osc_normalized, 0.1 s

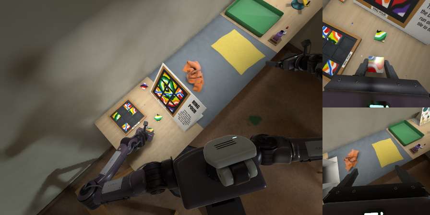R 485 -546 442, 68 6 -73, 11 -99 2, 110. L 358 239 88, 38 -26 -89, -60 -80 -3, 47. Base. Camera 107 155 1251, 32 -3 -95, -24 -97 -5

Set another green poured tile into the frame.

[0.000, 0.000, 0.000, 0.000, 0.000, 0.000, -1.00, 0.045, 0.042, 0.004, 0.010, -0.006, 0.116, 0.23, 0.000, 0.000, 0.000]
